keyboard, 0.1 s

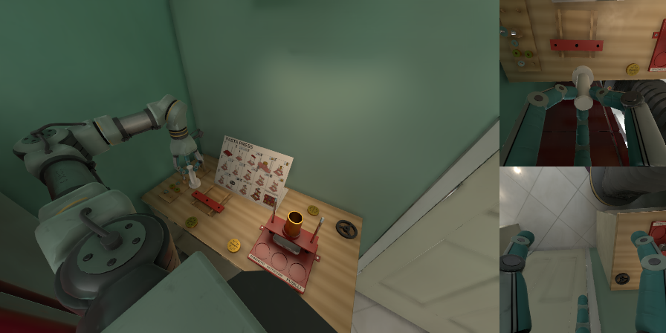R 468 405 -13, 0 100 0, -42 0 91, 142, tips 0 -82 147, 71 41 147, -71 41 147. L -241 433 513, 0 100 1, 100 0 -6, 20, tips 0 19 145, 15 -8 145, -15 -9 145. Base. Head 44 39. Camera 743, 0 64 77, 100 0 0

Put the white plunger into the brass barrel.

L> d19 r18 s7 e3 x14
